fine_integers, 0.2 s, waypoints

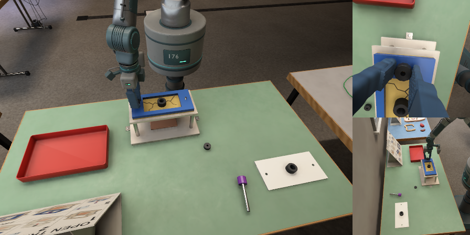R 526 -188 164, 1 0 -100, -100 9 -1, 28. Base. Camera 1069 -74 695, -64 5 -77, 7 100 1
52602,-18814,16360,-21162,23073,-60,2825,0,0,0

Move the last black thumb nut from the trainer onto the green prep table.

52676,-19205,16421,-23772,20464,-109,22,-3,1,-1
